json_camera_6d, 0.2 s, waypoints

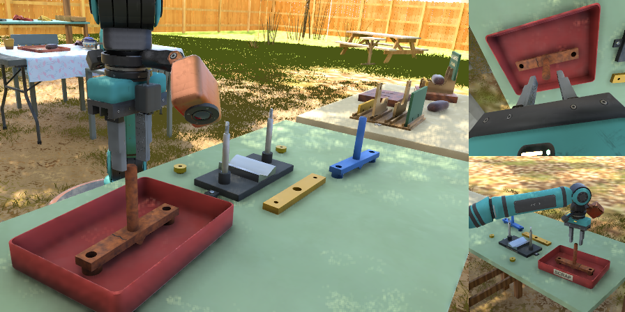R -153 2 606, -6 94 34, 49 -28 83, 40. Base. Camera 372, 6 -94 -35
{"arm": {"position": [-0.153, 0.002, 0.606], "rotation": [-0.871, -0.214, 0.442, 0.488, -0.275, 0.828], "gripper": 0.040}, "base": [0.000, 0.000, 0.000]}

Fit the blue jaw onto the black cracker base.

{"arm": {"position": [-0.129, -0.026, 0.615], "rotation": [-0.862, -0.220, 0.456, 0.503, -0.271, 0.821], "gripper": 0.040}, "base": [0.000, 0.000, 0.000]}
